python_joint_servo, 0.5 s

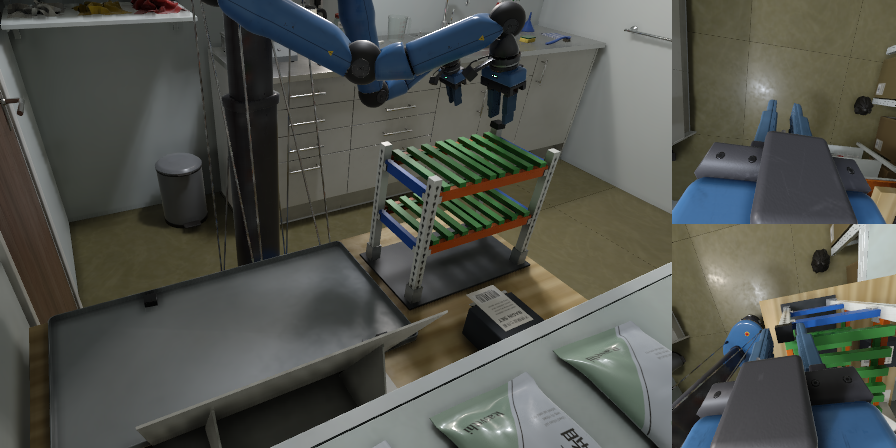R joints -39 59 58 9 -105 -32, 583 238 340, 7 24 -97, 96 -28 0, 35. L joints 77 12 109 1 -98 -5, 192 691 173, 10 37 -92, 95 -31 -2, 22. Torso joints 774. Base. Camera 1064 -825 730, -57 60 -56, 70 71 5
right.servo_j([-0.686, 1.034, 1.011, 0.151, -1.831, -0.551])
right.gripper.move(0.035)
left.servo_j([1.346, 0.201, 1.902, 0.014, -1.704, -0.095])
left.gripper.move(0.022)
torso.move(0.774)
base.move(0.000, 0.000, 0.000)

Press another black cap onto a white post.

right.servo_j([-0.543, 1.040, 1.095, 0.137, -1.930, -0.391])
right.gripper.move(0.000)
